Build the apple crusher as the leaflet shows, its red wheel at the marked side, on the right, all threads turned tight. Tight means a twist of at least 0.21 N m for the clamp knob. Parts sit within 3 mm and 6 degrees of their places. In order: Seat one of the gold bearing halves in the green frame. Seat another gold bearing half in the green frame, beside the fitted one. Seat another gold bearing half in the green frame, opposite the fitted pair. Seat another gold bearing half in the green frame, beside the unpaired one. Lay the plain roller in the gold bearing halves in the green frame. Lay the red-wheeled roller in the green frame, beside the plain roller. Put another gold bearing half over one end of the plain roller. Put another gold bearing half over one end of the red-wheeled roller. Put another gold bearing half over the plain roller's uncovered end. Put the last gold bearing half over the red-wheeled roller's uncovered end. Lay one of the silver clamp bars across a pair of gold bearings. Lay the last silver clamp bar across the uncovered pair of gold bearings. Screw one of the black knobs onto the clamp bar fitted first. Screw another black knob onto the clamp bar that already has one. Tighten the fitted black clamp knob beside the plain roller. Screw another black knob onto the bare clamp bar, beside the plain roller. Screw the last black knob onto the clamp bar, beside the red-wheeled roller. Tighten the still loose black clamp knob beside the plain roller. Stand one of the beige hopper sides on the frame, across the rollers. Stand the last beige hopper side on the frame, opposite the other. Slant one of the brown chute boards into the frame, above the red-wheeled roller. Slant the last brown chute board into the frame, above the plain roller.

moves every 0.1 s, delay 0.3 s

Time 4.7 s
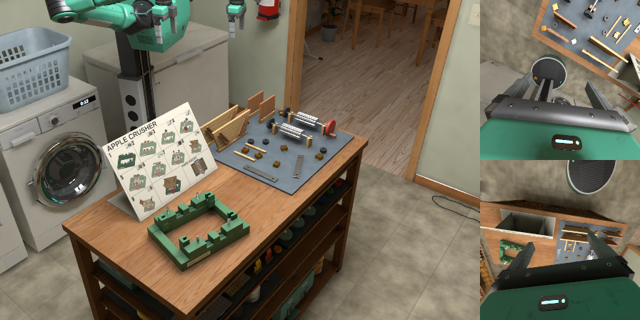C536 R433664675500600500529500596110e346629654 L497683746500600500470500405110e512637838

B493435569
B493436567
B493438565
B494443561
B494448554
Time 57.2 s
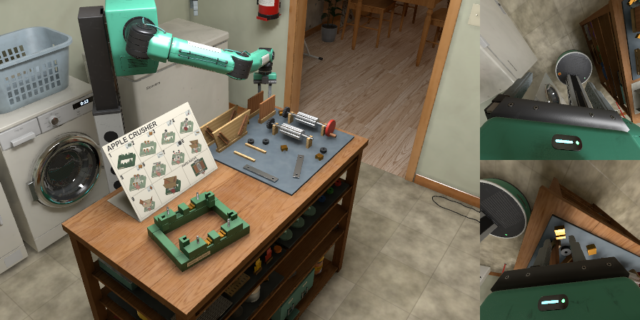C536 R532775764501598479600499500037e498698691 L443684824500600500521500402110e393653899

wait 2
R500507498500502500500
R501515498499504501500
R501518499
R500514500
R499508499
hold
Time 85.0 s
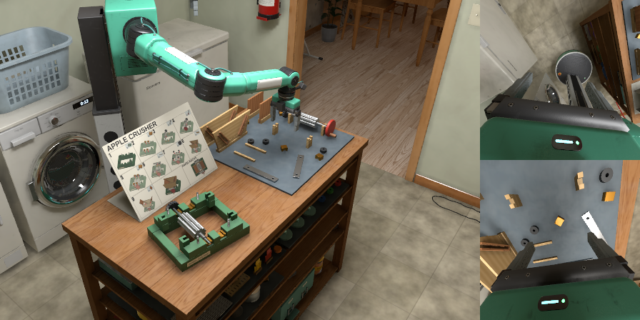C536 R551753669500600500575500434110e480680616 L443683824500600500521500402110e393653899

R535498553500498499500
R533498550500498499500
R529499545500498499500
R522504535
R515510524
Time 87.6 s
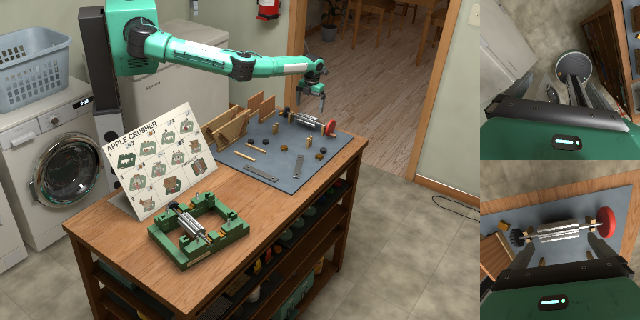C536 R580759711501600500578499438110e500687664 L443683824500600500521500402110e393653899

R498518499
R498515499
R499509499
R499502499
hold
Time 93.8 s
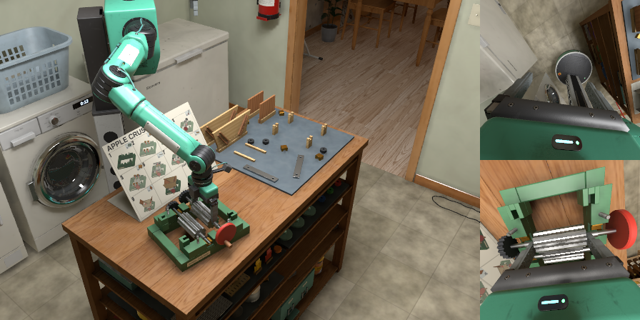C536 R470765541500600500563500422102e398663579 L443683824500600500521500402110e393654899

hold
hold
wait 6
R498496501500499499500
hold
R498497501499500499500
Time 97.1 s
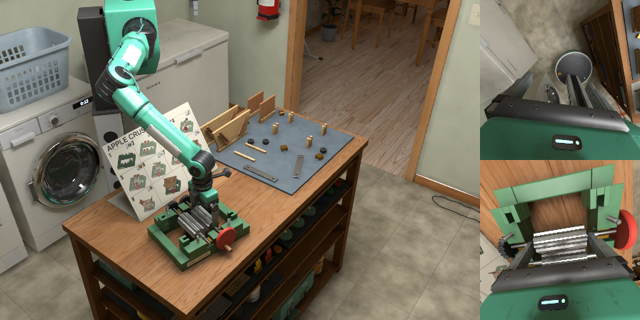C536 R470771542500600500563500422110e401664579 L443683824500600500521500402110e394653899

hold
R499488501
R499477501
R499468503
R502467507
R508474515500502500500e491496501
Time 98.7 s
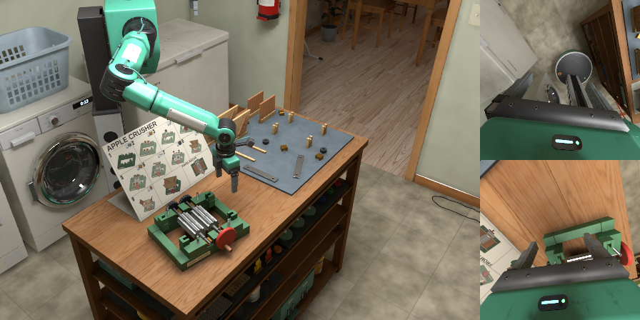C536 R492759577500600499551500414074e410664579 L443683824500600500521500402110e394653899

R532504555500506500500
R532503555500506499500
R532503556500506499500
R533503555500507500500
R533504554500507500500
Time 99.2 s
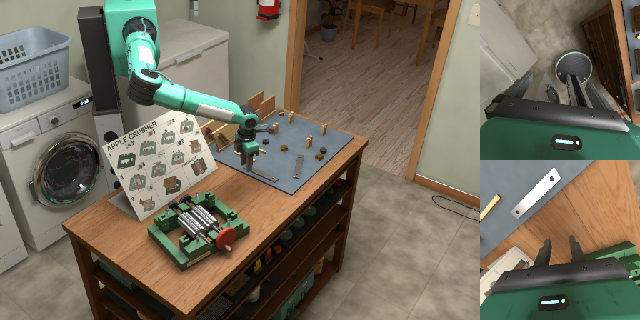C536 R510762605500600500541500409037e430669583 L443683824500600500521500402110e394653899

R533504555500506500500e549511524
R533504555500506500500e550508528
R533503555500506499500e548511531
R532504554500506499500e546512534
R531504552500506500500
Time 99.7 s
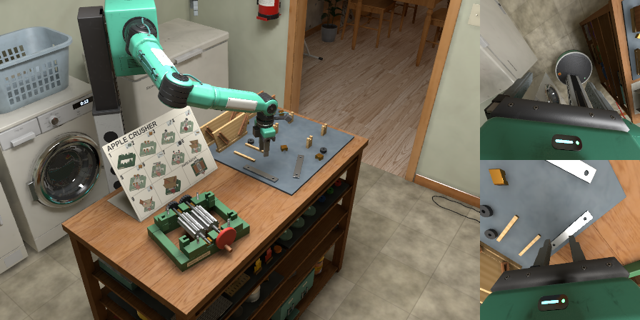C536 R528764634500600500529500404037e455676594 L443683824500600500521500402110e393653899

R528504547500506500500
R521508537500505499500
R515513526500503499500
R507516514
R502516506
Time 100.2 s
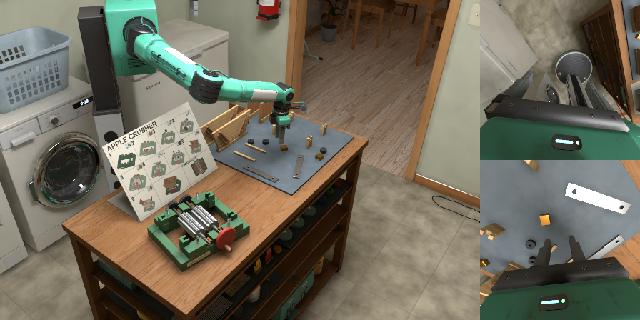C536 R545767661500600500519500402037e475681610 L443683824500600500521500402110e393653899

R500510500
hold
hold
hold
hold
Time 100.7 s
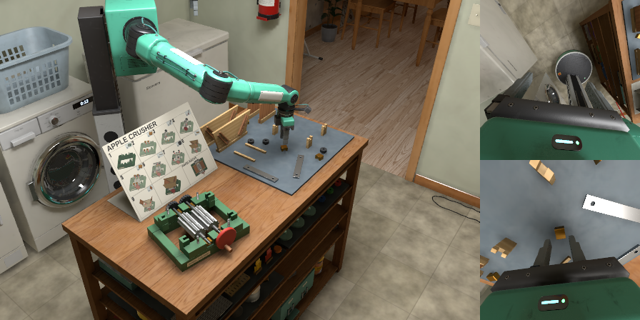C536 R548774666500600500517500401037e478685615 L443683824500600500521500402110e393653899

hold
R499500499
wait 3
R500504500
R502510500500500499500
R501514500
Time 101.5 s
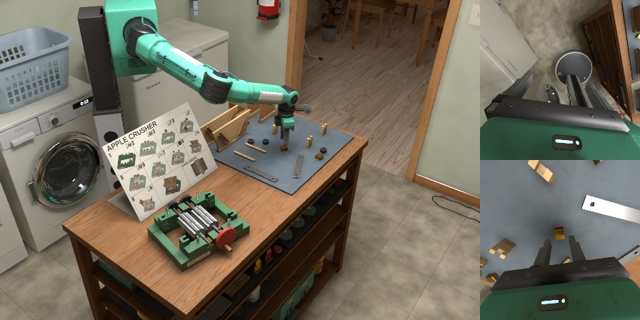C536 R548774666500600500517500401037e478685615 L443683824500600500521500402110e393653899

R500514500
R499513500
R499510500
R499505500
R499501500
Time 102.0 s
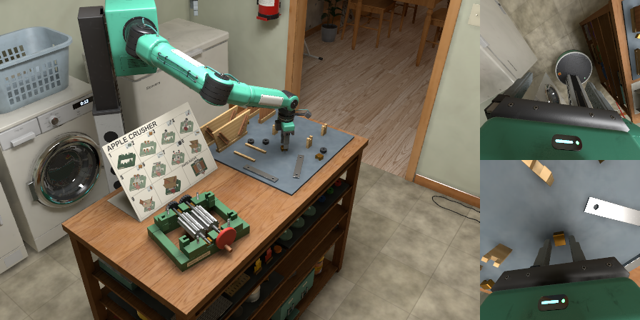C536 R549781665501600499517499401037e479688617 L443683824500600500521500402110e393653899

hold
R499499500500500500475
hold
hold
hold
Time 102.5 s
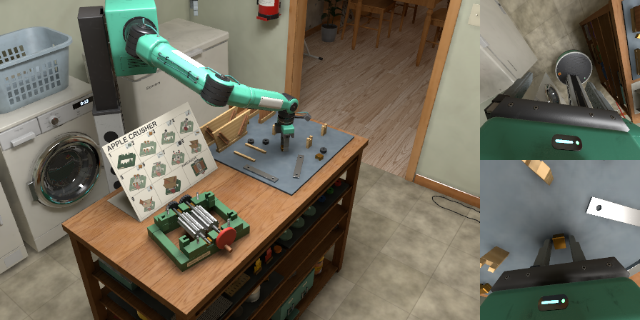C536 R549783665501600499517499401029e479689617 L443683824500600500521500402110e393653899

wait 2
R498489498
R497480495500499500500
R493477488
R488481478500498500500
R482485465500497500500
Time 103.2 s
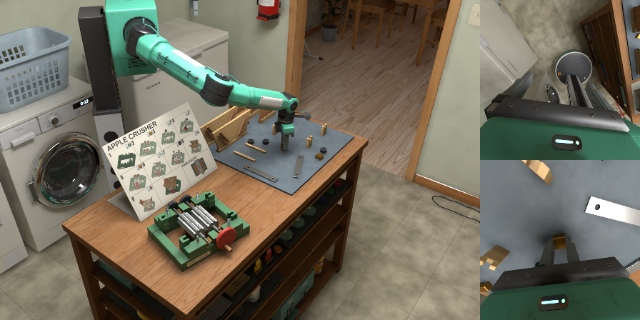C536 R549779665501600500518499402022e478687615 L443683824500600500521500402110e393653899

R477489455500496500500
R473491447500495500500
R472491445500494500500
R471490444500494500500
R471490444500495501500
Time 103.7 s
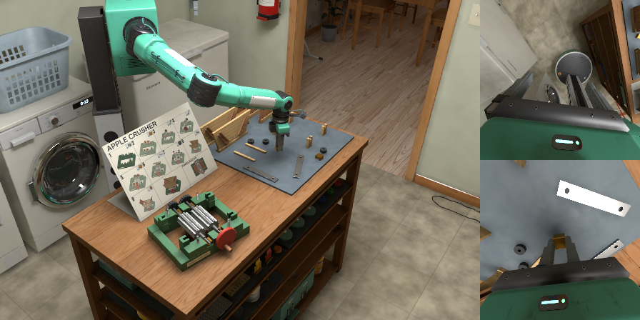C536 R539772646501600499524499403022e465681601 L443683824500600500521500402110e393653899

R471491443500495501500
R471491444500494500500
R471490444500494500500
R471490443500495500500
R471490443500495500500
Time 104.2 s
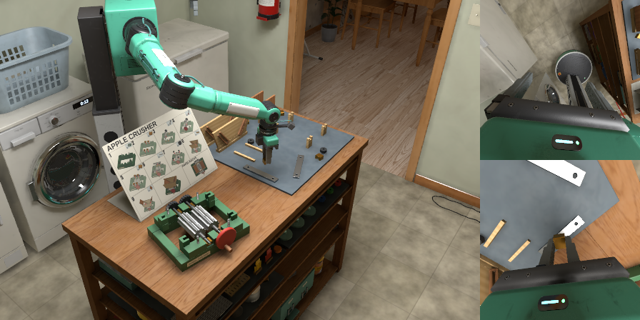C536 R524768616501600500534499406022e444674588 L443683824500600500522500402110e393653899

R471490444500495500500
R471490444499495500500
R472491444499495500500e472492493
R471490444500494500500e474494494
R471490444500494500500e475495495
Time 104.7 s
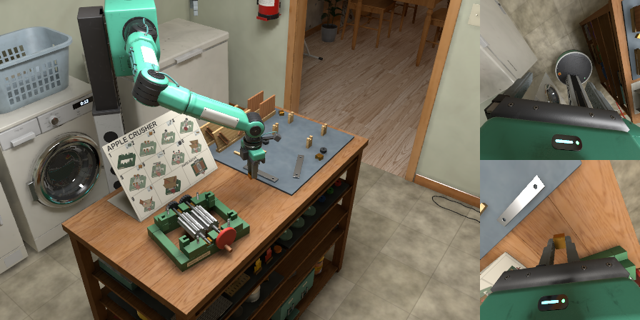C536 R509764586501600500542499409022e425668582 L443683824500600500521500402110e393653899

R471490444499495500500
R472490444499495500500
R471490444500494500500
R471490444500494500500
R471490444499494500500
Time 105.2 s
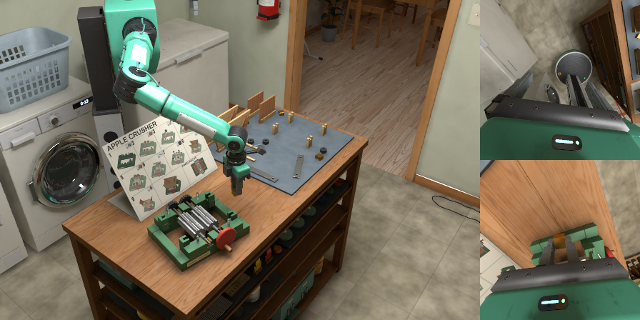C536 R494759556501600500551499414022e413664580 L443683824500600500521500402110e394653899

R471490444499495500500
R473491448499495500500
R476493454499495500500e508507500 Le501500500
R481501464e512509500
R487509475500498500500
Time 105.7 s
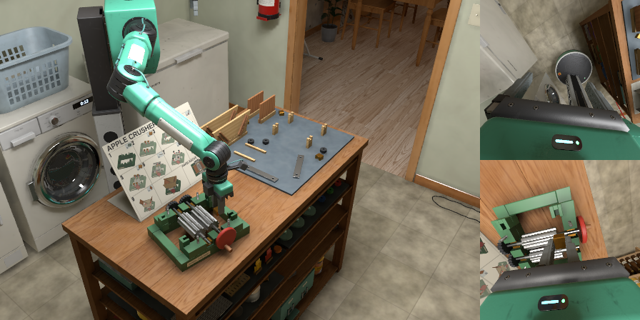C536 R480755527501600500560500420022e411664580 L443683824500600500521500402110e393653899

R493518487
R496521495
R498520499
R498516500
R498508500
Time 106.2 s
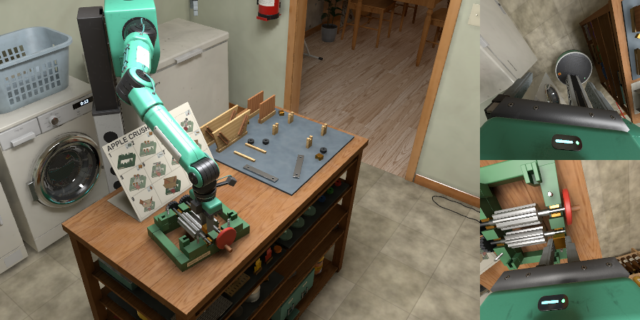C536 R474761515500600500563500422022e418668580 L443683824500600500521500402110e393653899

R499502501
hold
hold
hold
hold
R499498502
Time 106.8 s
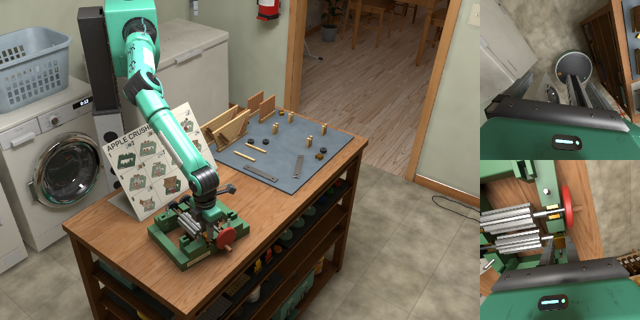C536 R474766515500600500563500422022e422669581 L443683824500600500521500402110e393653899

hold
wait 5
R498498502
R497499503500499500500
R497500503
R497501501
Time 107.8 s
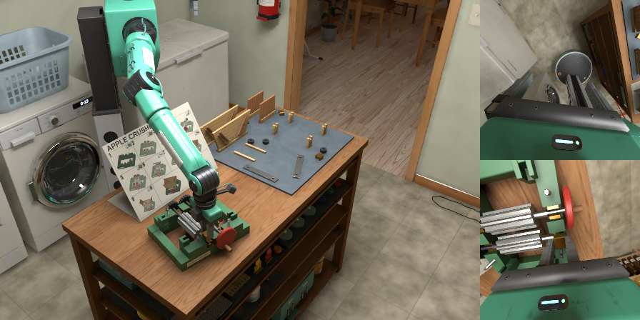C536 R474766516500600500563500422022e421669581 L443683824500600500521500402110e393653899

R498502501
R499503501
R499504501
R499503500
R499503501
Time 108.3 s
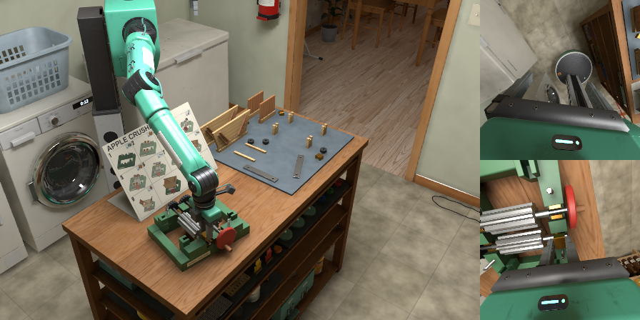C536 R473768516500600500564500423022e422669581 L443683824500600500521500402110e393653899

R498503501
R498503501
R499502500
R499501500
hold
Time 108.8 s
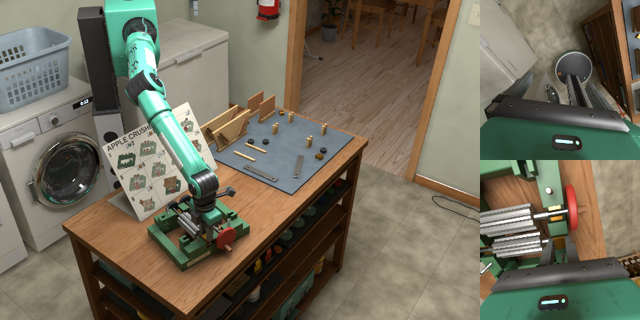C536 R473770516500600500563500423022e424670581 L443683824500600500521500402110e393653899

hold
hold
R498499501500500500510
R498499501500500500506
hold
hold
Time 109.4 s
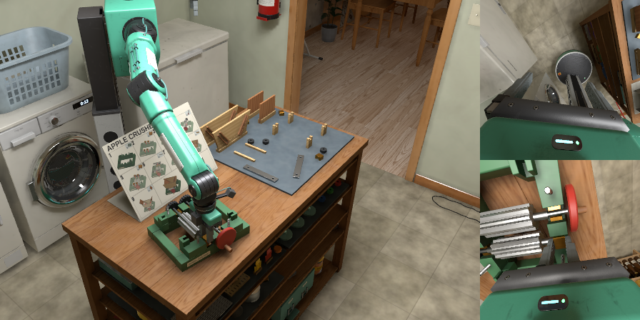C536 R473771516500600500563500423025e425670582 L443683824500600500521500402110e394653899

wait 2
R500489501
R500478501
R501470504
R504469508
R512476516500500499500
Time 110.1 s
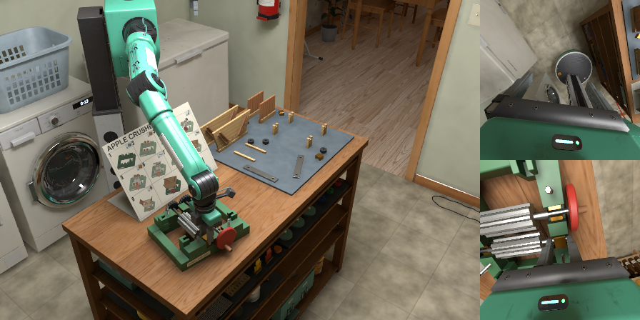C536 R473768516500600500563500423028e421669581 L443683824500600500521500402110e394653899

R520486525501499499500
R529496536501499499500
R534501544502500498500
R538502549
R538502550502500498513
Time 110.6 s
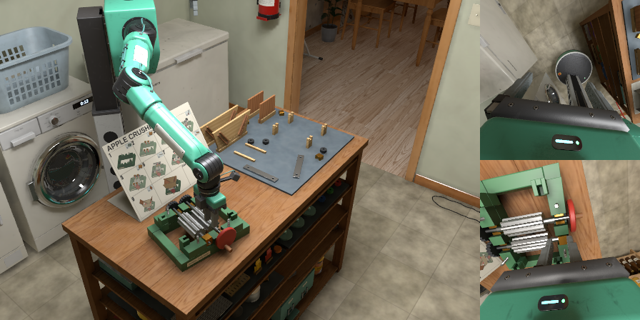C536 R480757524501600501564500423028e415666580 L443683824500600500522500402110e394653899

R539502551
R539502550501500498500
R541503551502500498500
R539503550502500498500
R539502550502500498500
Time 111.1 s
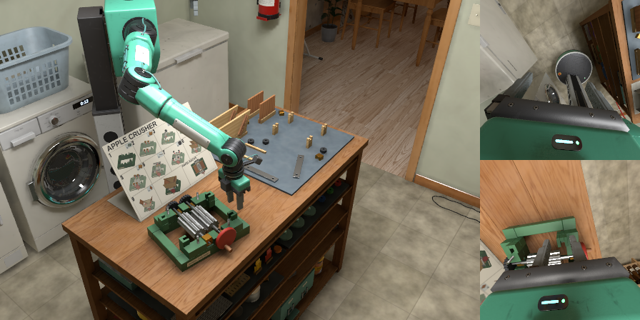C536 R501759549504600503564500423041e421667581 L443683824500600500521500402110e394653899

R539502549501500498500
R539502550501500498500
R539502550501500498500e532507511
R540502551502500497500e535505513
R540502550e538506517
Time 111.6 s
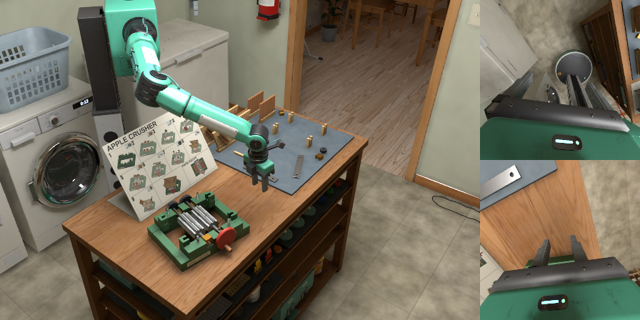C536 R522761574507600505564499423041e434671584 L443683824500600500521500402110e394653899

R539502550501500498500
R539503551502500498500
R539502549
R539502550501500498500
R540502550501500497500
